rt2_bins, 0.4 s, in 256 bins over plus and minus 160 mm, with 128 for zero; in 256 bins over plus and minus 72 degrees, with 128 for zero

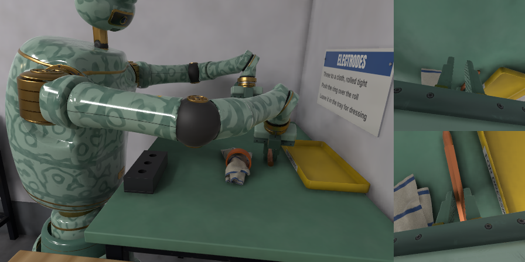R 633 4 877, 7 44 -90, 99 -16 0, 18. L 573 188 942, 2 -24 -97, 100 7 0, 20. Base. Camera 446 -752 1184, -5 95 -30, 100 6 3

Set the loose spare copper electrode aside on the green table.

0 128 127 130 128 128 128 254 128 128 128 128 128 128 208 128 128 128
